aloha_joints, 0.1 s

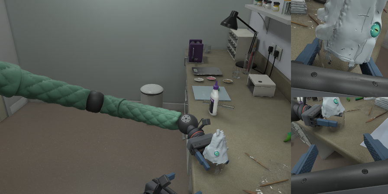R joints 63 7 -79 77 -102 13 -16, 860 374 73, 33 92 -20, 94 -34 0, 96. L joints 28 55 -22 79 119 -39 115, 920 556 48, 75 -60 -26, -62 -78 0, 75. Torso joints 579. Camera 1027 -188 650, -43 80 -43, 88 47 0
[0.495, 0.956, -0.391, 1.381, 2.074, -0.686, 2.005, 0.68, 1.107, 0.116, -1.373, 1.335, -1.789, 0.222, -0.277, 0.87, 0.579]

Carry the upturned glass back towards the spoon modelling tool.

[0.486, 0.973, -0.348, 1.330, 2.095, -0.707, 1.981, 0.63, 1.107, 0.116, -1.373, 1.335, -1.788, 0.222, -0.278, 0.87, 0.579]
